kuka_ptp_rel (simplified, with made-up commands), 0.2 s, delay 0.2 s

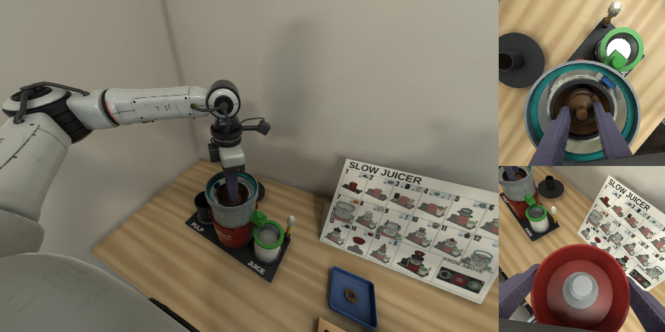R joints 95 97 -42 136 -54 90 -170, 296 -275 409, 44 36 -82, 64 -77 0, 123. L joints 101 53 -94 111 -82 93 11, 426 239 222, 0 1 -100, -72 -69 0, 36. Torso joints 365. Base. Camera 147 39 585, 70 35 -62, 45 -89 0

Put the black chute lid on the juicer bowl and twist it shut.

R: GRIP(113.1)
L: PTP_REL {A1 1.11, A2 -0.22, A3 0.87, A4 -0.67, A5 1.23, A6 1.48, A7 -0.27}
